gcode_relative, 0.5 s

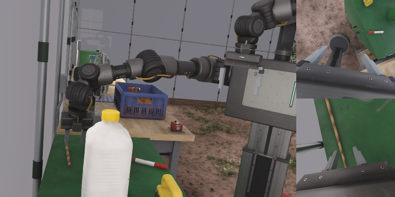R 621 -578 61, -18 -21 -96, -75 66 0, 46. L 379 -74 345, 0 0 -100, 0 -100 0, 110. Camera 1364 167 460, -84 -51 -19, -53 84 12

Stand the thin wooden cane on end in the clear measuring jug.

T1 G91 G1 X0.7 Y-2.1 Z-18.8 A0.4 B0.2 C1.1 S45.6
T2 G91 G1 X-0.3 Y-0.3 Z0.0
